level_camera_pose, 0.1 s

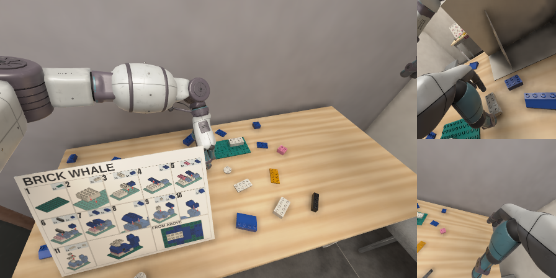R 485 191 344, 0 100 0, 19 0 98, 119, tips 21 -14 152, 30 130 154, 6 130 155. L -19 545 426, 1 100 0, -40 0 92, 47, tips 21 -12 153, 21 -104 155, 9 -55 93. Base. Head 11 46. Camera 595, 0 72 69, 100 0 0
R621548336500600500519500598119t500500500i500500500m500500500 L495636357501600500460500592047t500500500i500500500m500500500 B500500500 E500500

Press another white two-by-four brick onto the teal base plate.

L494638356501600501460500592047 E499500
